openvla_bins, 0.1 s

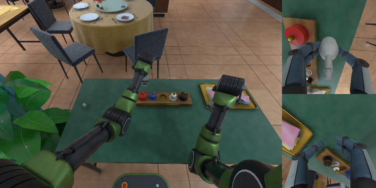R 392 63 697, 0 61 79, -68 58 -45, 28, tips 0 -23 145, 12 22 146, -12 22 147. L 26 -99 870, -1 62 79, 1 -79 62, 41, tips 0 29 145, 12 -29 147, -12 -29 147. Base. Head 0 52. Camera 727, 0 -61 -79

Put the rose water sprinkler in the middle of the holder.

128 128 128 128 128 128 57 128 128 128 128 128 128 128 128 128 142 130 127 128 131 131 53 128 128 128 128 128 128 128 128 128 128 128 128 128 128
